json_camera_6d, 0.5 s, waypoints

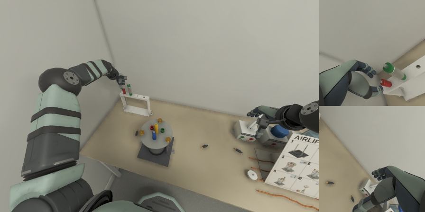R 349 69 423, 0 67 74, 27 -71 65, 81, tips 13 -10 103, 18 89 104, 3 90 105, -11 90 102. L -253 -140 778, -1 68 73, -3 73 -68, 32, tips 13 -17 104, 20 -62 106, 5 -62 105, -8 -33 55. Base. Camera 718, 0 -68 -73
{"right": {"position": [0.349, 0.069, 0.423], "rotation": [-0.962, -0.202, 0.186, 0.275, -0.711, 0.647], "gripper": 0.081, "thumb": [0.013, -0.010, 0.103], "index": [0.018, 0.089, 0.104], "middle": [0.003, 0.090, 0.105], "ring": [-0.011, 0.090, 0.102]}, "left": {"position": [-0.253, -0.140, 0.778], "rotation": [1.000, 0.026, -0.016, -0.030, 0.730, -0.683], "gripper": 0.032, "thumb": [0.013, -0.017, 0.104], "index": [0.020, -0.062, 0.106], "middle": [0.005, -0.062, 0.105], "ring": [-0.008, -0.033, 0.055]}, "base": [0.000, 0.000, 0.000]}

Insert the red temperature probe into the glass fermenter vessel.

{"right": {"position": [0.348, 0.069, 0.423], "rotation": [-0.962, -0.202, 0.186, 0.274, -0.711, 0.647], "gripper": 0.081, "thumb": [0.013, -0.010, 0.103], "index": [0.018, 0.089, 0.104], "middle": [0.003, 0.090, 0.105], "ring": [-0.011, 0.090, 0.102]}, "left": {"position": [-0.252, -0.108, 0.809], "rotation": [1.000, 0.026, -0.017, -0.030, 0.729, -0.683], "gripper": 0.032, "thumb": [0.012, -0.017, 0.104], "index": [0.020, -0.062, 0.106], "middle": [0.005, -0.062, 0.105], "ring": [-0.009, -0.034, 0.055]}, "base": [0.000, 0.000, 0.000]}
